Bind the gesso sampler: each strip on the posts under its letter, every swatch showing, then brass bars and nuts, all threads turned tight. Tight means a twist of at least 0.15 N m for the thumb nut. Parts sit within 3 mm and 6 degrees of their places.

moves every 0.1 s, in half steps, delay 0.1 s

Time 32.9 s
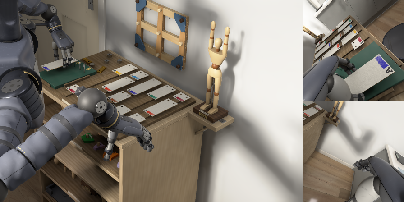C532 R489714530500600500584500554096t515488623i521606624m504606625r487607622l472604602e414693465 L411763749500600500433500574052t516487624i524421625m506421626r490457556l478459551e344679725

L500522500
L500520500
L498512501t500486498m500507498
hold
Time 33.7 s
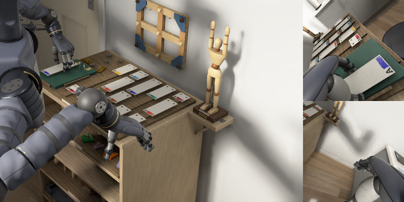C532 R489714530500600500584500554096t515488623i521606624m504606625r487607622l472604602e414693465 L411767749500600500433500574052t516488624i524421625m506421625r490457556l478459551e345680726

Lt500501500i500499500m500499500
Lt500502500i500498500m500498500
L500498500t500502500i500497500m500497500
hold
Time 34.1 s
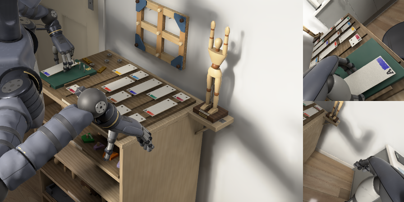C532 R489714530500600500584500554096t515488623i521606624m504606625r487607622l472604602e414693465 L411766749500600500433500574056t516490624i524419625m507419625r490457556l478459551e345680726

Li500498500m500498500r500501502l500501502
Lt500499500r500502506l501503503
Lr500501504l500502505
L500496500l500501503
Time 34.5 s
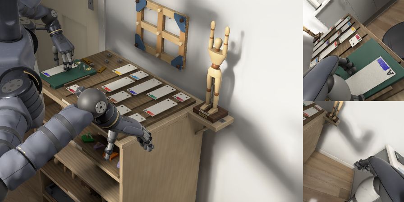C532 R489714530500600500584500554096t515488623i521606624m504606625r487607622l472604602e414693465 L411766749500600500433500574058t516490624i524417625m507417625r490459560l479461554e345680726

L500480500r500502503l500500502
L501458498r500502504l501500502
L519442492
L544438485r500500502l501500502
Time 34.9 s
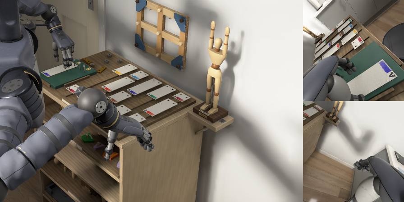C532 R489714530500600500584500554096t515488623i521606624m504606625r487607622l472604602e414693465 L412758748500600500433500574058t516490624i524417625m507417625r490461564l479461557e343678724

L570458477l500500502
L589482470r500499501
L599498467t499500500r500499501
L601504466
